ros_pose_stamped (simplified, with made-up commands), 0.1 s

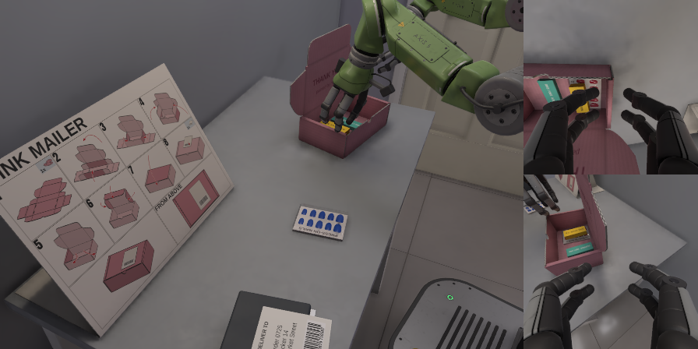R 568 -205 121, 30 72 -63, 93 -37 2, 53, tips 19 -35 147, 18 35 147, -18 35 147, -18 -34 147. L 485 111 100, 22 6 -97, 2 100 7, 34, tips 19 25 147, 18 -24 147, -18 -25 147, -18 25 146. Base. Camera 62 924 612, 50 -62 -60, -78 -63 0
right_pose: {position: {x: 0.5678, y: -0.2047, z: 0.1210}, orientation: {x: -0.744, y: -0.511, z: -0.361, w: 0.236}}
right_gripper: {position: 0.0534}
right_thumb: {thumb_x: 0.0186, thumb_y: -0.0346, thumb_z: 0.1468}
right_index: {index_x: 0.0184, index_y: 0.0348, index_z: 0.1468}
right_middle: {middle_x: -0.0184, middle_y: 0.0346, middle_z: 0.1468}
right_ring: {ring_x: -0.0184, ring_y: -0.0343, ring_z: 0.1468}
left_pose: {position: {x: 0.4854, y: 0.1113, z: 0.0997}, orientation: {x: 0.015, y: 0.993, z: 0.034, w: 0.111}}
left_gripper: {position: 0.0336}
left_thumb: {thumb_x: 0.0186, thumb_y: 0.0251, thumb_z: 0.1468}
left_index: {index_x: 0.0184, index_y: -0.0245, index_z: 0.1467}
left_middle: {middle_x: -0.0184, middle_y: -0.0249, middle_z: 0.1466}
left_ring: {ring_x: -0.0184, ring_y: 0.0245, ring_z: 0.1464}
base: {forward: 0.0000, left: 0.0000, turn_left: 0.000}

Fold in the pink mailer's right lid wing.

right_pose: {position: {x: 0.5710, y: -0.2029, z: 0.1221}, orientation: {x: -0.753, y: -0.491, z: -0.367, w: 0.239}}
right_gripper: {position: 0.0535}
right_thumb: {thumb_x: 0.0186, thumb_y: -0.0348, thumb_z: 0.1469}
right_index: {index_x: 0.0184, index_y: 0.0351, index_z: 0.1469}
right_middle: {middle_x: -0.0184, middle_y: 0.0349, middle_z: 0.1468}
right_ring: {ring_x: -0.0184, ring_y: -0.0346, ring_z: 0.1469}
left_pose: {position: {x: 0.4854, y: 0.1113, z: 0.0994}, orientation: {x: 0.015, y: 0.993, z: 0.034, w: 0.111}}
left_gripper: {position: 0.0338}
left_thumb: {thumb_x: 0.0185, thumb_y: 0.0250, thumb_z: 0.1471}
left_index: {index_x: 0.0184, index_y: -0.0248, index_z: 0.1468}
left_middle: {middle_x: -0.0184, middle_y: -0.0252, middle_z: 0.1467}
left_ring: {ring_x: -0.0184, ring_y: 0.0247, ring_z: 0.1466}
